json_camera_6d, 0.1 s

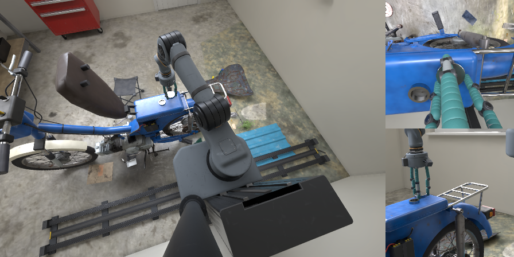R -158 -245 1019, -1 40 92, 55 -76 34, 58. Camera 852, 0 -40 -92
{"arm": {"position": [-0.158, -0.245, 1.019], "rotation": [-0.835, -0.507, 0.214, 0.551, -0.764, 0.336], "gripper": 0.058}}

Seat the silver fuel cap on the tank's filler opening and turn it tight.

{"arm": {"position": [-0.160, -0.248, 1.007], "rotation": [-0.835, -0.508, 0.214, 0.551, -0.764, 0.336], "gripper": 0.046}}
